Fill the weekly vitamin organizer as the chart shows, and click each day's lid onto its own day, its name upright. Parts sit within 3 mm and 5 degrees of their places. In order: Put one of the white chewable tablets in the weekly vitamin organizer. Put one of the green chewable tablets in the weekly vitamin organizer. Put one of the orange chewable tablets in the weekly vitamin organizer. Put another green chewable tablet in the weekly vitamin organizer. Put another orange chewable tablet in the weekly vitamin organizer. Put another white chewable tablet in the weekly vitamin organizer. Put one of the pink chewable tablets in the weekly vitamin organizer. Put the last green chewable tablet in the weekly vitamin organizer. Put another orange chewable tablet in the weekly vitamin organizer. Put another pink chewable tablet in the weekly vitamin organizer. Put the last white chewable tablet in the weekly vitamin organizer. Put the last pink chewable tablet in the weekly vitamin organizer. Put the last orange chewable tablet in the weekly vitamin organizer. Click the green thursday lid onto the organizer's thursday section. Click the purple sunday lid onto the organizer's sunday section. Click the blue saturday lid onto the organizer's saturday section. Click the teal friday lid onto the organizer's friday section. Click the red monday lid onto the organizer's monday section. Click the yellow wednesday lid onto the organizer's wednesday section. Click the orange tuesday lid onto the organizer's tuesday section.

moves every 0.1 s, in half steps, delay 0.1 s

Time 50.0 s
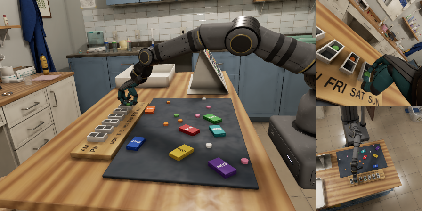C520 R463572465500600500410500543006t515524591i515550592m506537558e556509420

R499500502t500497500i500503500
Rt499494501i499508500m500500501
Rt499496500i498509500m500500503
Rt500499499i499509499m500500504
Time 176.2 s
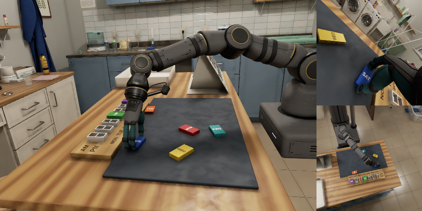C520 R478574395500600500468500405052t513505605i520570605m506569605e557516444

R490432541500520500500
R482432573500538500500
R475448603500558500500
R471468621500570500500
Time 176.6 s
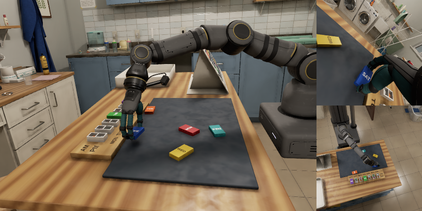C520 R476566400500600500461500408052t513505605i520570605m506569605e559512446

R467484628500576500500
R468492631500578500500
R467496633500580500500
R467498633500580500500
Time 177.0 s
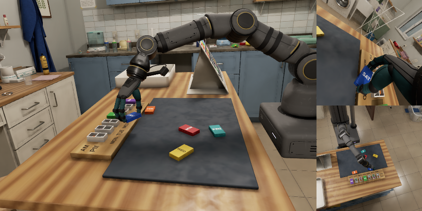C520 R472562418500600500430500429052t513505605i520570605m506569605e564503452

R466498632500580500500
R466498632500580500500
R466498632502580501500
R466500630502578501500
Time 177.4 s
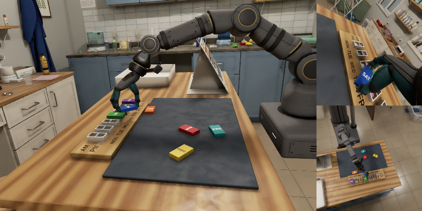C520 R466562438501600499407500464052t513505605i520570605m506569605e566500453

R469504620502574501500
R472510608502566501500
R478520585502550501500
R486528560
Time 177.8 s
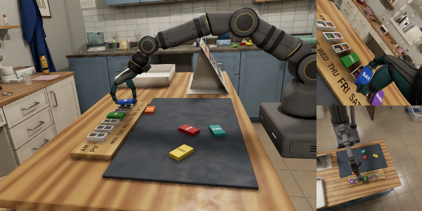C520 R462563457500600499400501503052t513505605i520570605m506569605e564503452

R491524533502516501500
R496516518t502529495m499485496
hold
hold
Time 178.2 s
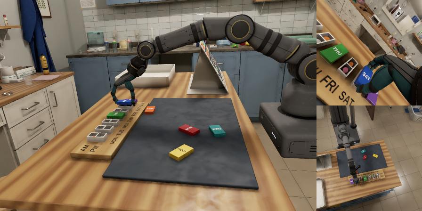C520 R460567465500600500401500517052t513505605i520570605m506569605e562506452

hold
hold
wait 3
R501502498502500501500
R500506496504502500500
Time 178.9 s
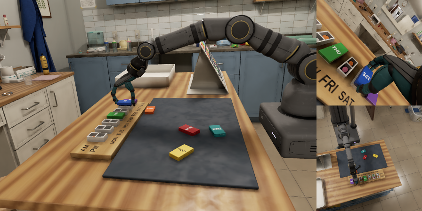C520 R460567465500600500402500517052t513505604i520570605m505569605e562506451

R500508496
R502510496
R502512501
R502512501
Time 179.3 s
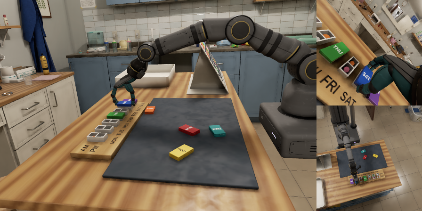C520 R460568464500600502402500518052t513505604i520570605m505569605e562507450

R500514500
R500514500
R500514500
R500516500
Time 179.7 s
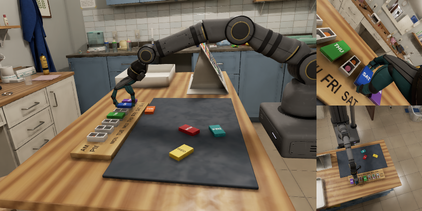C520 R460570464500600502402500518052t513505604i520569605m505569605e562507450

R500516500
hold
R502506501
R502496501
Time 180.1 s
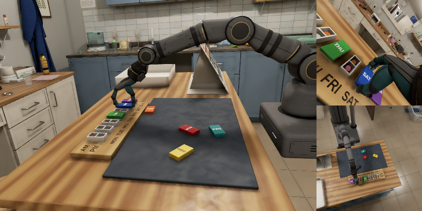C520 R460570464500600502402499518052t513504604i520569605m505569605e562507450

R500494500
hold
hold
hold
hold
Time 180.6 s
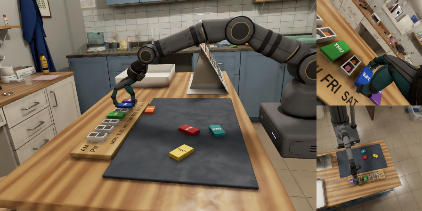C520 R460570464500600502402500518054t513503604i520570605m505569605e562507450

hold
Rt502522498i499490499m500489498
Rt500508500i500497500m500496500
Rt500499500i500501500m500501500
Rt500499500i500501500m500501500
R502498501t500499500i500502500m500502500
R502498501t500498500i500502500m500502500
Rt500496500i500507500m500507500
Rt500497500i500506500m500506500
Rt500501500i500504500
hold
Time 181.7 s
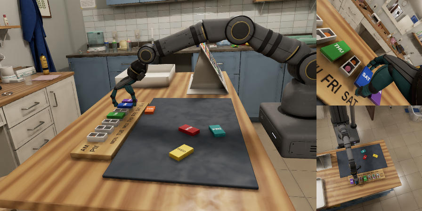C520 R460570464500600502402500518065t513499604i520576605m505576605e562507450

hold
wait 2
R506478496t500496500i500505500m500505500
R516460490500502500500t500494500i500507500m500506500
R547452465500518500500m500506500
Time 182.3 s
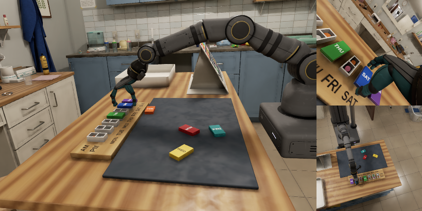C520 R460569464500600502402500518068t513499604i520579605m505579605e562506450

R582458441500536500500m500503500
R617472419498556499500
R637484409498566499500
R648492403498574499500
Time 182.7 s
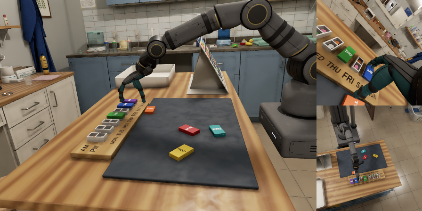C520 R472563455501600502406500535077t513495604i520584605m505584605e570495441

R652494400498576499500
R652496400500576500500
R652496400500576500500e592464443
R652498400500576500500
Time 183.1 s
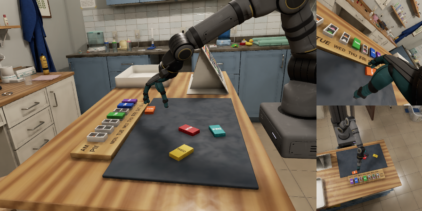C520 R497562437501600500430501572077t513495604i520584605m505584605e589483423

R653498399500578500500
R651498398502576501500
R648500399503576499500
R638510407503568499500
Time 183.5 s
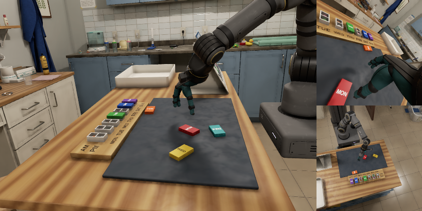C520 R517562423500600499459501591077t513495604i520584605m505584605e597481420

R622522417501560498500
R589536440501542498500
R559542463
R531534481
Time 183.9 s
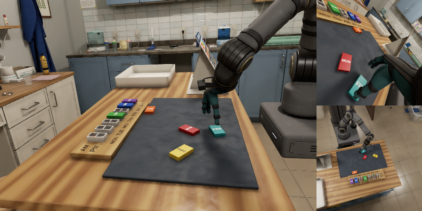C520 R536567410499600500488500599077t513495604i520584605m505584605e603481415

R514522493
hold
hold
hold
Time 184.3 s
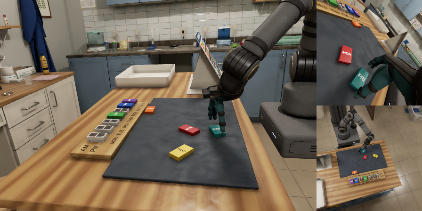C520 R537569409500600500490500599077t513495604i520584605m505584605e602481414

hold
R497510501t500504500i500497500m500498500
R496522498t500506500i500495500m500495500
R496528498t500506500i500495500
R498526499t500506500i500495500m500495500
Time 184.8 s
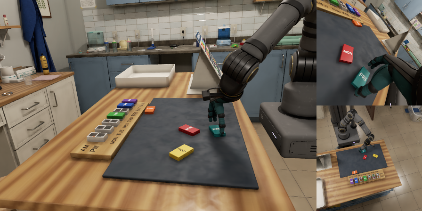C520 R537571409500600500490500599069t513499604i520580605m505581605e602482413

R499518502t500506500i500495500m500495500
Rt500506500i500495500m500495500
Rt500506500i500495500m500495500
Rt500505500i500495500m500495500
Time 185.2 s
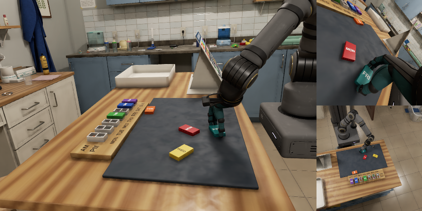C520 R537574409500600500490500599057t513505604i520575605m505575605e601483411

Rt499500500i500499500m500498500
Rt500510500i500495500m500496499
Rt501522498i499490500m500491499
Rt502530495i499486499m500487498
hold
Rt502529494i499485499m500486497
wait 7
R497500503
hold
